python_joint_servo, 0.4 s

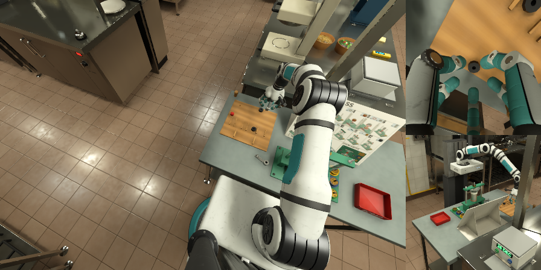R joints -9 63 61 0 57 -64, 739 107 108, -1 0 -100, 30 95 -1, 45, tips 0 -30 146, 28 -9 146, 18 25 146, -18 25 147, -29 -10 147. Torso joints 722. Base. Camera 3 214 890, 43 19 -88, 41 -91 0
arm.servo_j([-0.155, 1.096, 1.070, 0.002, 0.987, -1.111])
arm.gripper.move(0.045)
arm.move_thumb(0.000, -0.030, 0.146)
arm.move_index(0.028, -0.009, 0.146)
arm.move_middle(0.018, 0.025, 0.146)
arm.move_ring(-0.018, 0.025, 0.147)
arm.move_little(-0.029, -0.010, 0.147)
torso.move(0.722)
base.move(0.000, 0.000, 0.000)

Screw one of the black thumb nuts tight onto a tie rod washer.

arm.servo_j([-0.178, 1.289, 0.853, 0.006, 0.996, -1.138])
arm.move_index(0.029, -0.009, 0.146)
